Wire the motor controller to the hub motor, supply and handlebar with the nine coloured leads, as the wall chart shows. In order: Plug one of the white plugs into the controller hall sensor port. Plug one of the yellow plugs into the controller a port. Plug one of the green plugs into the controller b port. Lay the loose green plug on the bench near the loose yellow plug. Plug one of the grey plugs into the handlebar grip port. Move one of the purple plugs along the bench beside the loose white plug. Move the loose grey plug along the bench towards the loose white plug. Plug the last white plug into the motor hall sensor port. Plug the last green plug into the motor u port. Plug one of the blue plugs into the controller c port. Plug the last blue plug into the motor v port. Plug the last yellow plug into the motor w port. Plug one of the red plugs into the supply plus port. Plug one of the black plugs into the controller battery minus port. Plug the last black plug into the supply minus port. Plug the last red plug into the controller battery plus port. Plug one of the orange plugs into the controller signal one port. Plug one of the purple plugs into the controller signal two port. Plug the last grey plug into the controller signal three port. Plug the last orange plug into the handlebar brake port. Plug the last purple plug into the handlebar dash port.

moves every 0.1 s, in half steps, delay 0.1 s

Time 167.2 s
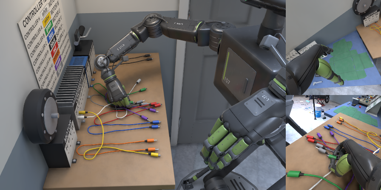C538 R477692475541591509521500402001t518535606i518559608m507544564r490541557l479541552e507622530 L538599334499600501597500526096t515512623i521394624m504394625r487393622l472396602e630577316

hold
R502498504t501517489i503482489r500502499
R503490502t502518489
R502482501t503520487i499481487
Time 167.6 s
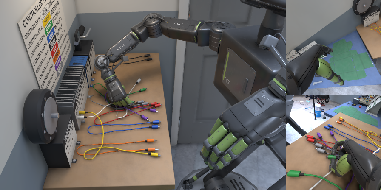C538 R477692475541591510522501402001t517535606i521558608m507545563r490542556l478542551e507622531 L538599334499600501597500526096t515512623i521394624m504394625r487393622l472396602e630577316

R500476500m500500499
R500476500t503515491i503484490r500501499l500500499
R503478500t502510494i502488493m500500498
R503484500t502510495i502489494m500500499
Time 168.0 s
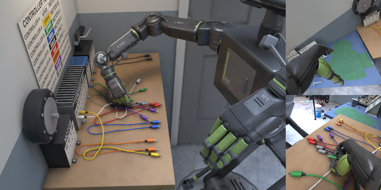C538 R477687475541591510521501402001t517536606i518558609m507545562r490543556l478542550e508620532 L538599334499600501597500526096t515512623i521394624m504394625r487393622l472396602e630577316

hold
Rm500500501
hold
R502498501
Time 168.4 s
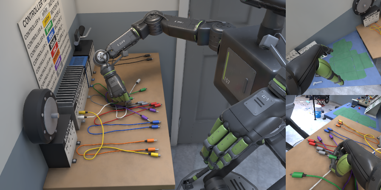C538 R477686475541591509521500402001t517535606i518558609m507545562r490544555l478542550e508620532 L538599334499600501597500526096t515512623i521394624m504394625r487393622l472396602e630577316

hold
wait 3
R498476499
R493456495502496501500
R488452489503476502500
